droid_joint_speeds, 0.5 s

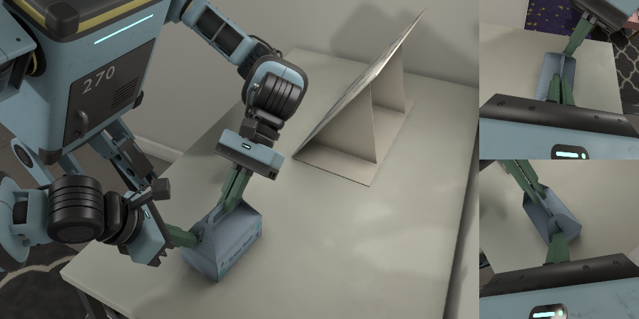R joints 75 73 -55 120 -88 48 -21, 483 -246 902, 35 60 -72, 86 -51 -1, 0. L joints 89 1 -57 79 -103 73 -33, 507 -161 926, -7 -71 -70, -99 10 0, 2. Torso joints 395. Base. Camera 783 -577 1443, -39 66 -64, 86 51 0

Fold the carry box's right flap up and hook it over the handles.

[-0.07, 0.30, 0.10, 0.05, 0.35, -0.03, -0.28, 0.73, 0.02, 0.00, 0.01, 0.01, 0.02, 0.02, 0.02, 0.70, 0.000, 0.000, 0.000, 0.000]
